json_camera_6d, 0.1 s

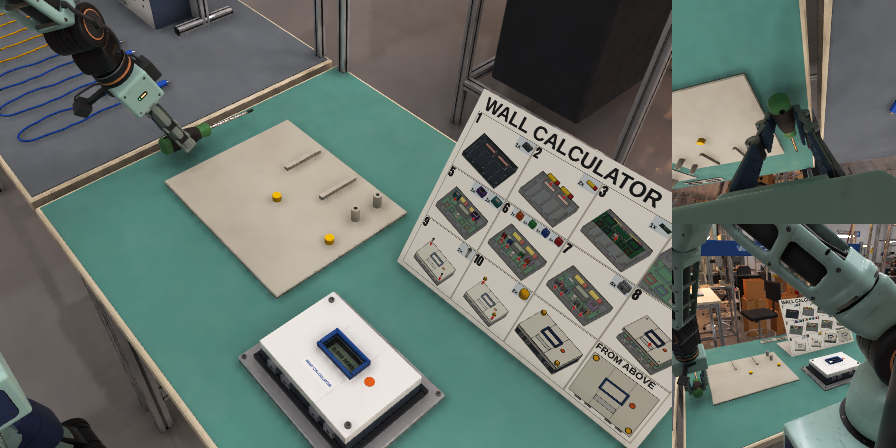R -288 -161 1164, 33 44 84, -66 -52 54, 32. Base. Camera 790, 0 -68 -73
{"arm": {"position": [-0.288, -0.161, 1.164], "rotation": [-0.671, 0.732, -0.119, -0.664, -0.521, 0.537], "gripper": 0.032}, "base": [0.000, 0.000, 0.000]}

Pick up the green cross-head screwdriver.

{"arm": {"position": [-0.288, -0.191, 1.131], "rotation": [-0.592, 0.776, -0.219, -0.721, -0.388, 0.574], "gripper": 0.000}, "base": [0.000, 0.000, 0.000]}
